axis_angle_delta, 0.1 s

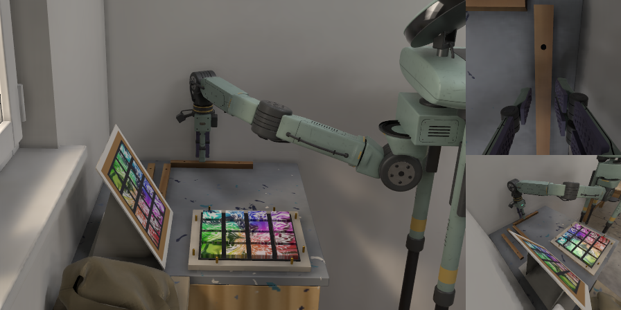R 760 -393 45, 0 0 -100, 1 -100 0, 30. Base. Camera 707 1609 847, -2 -93 -37, -100 1 3

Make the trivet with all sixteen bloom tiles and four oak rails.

position: 0.0 0.0 -1.0
base: 0.0 0.0 0.0
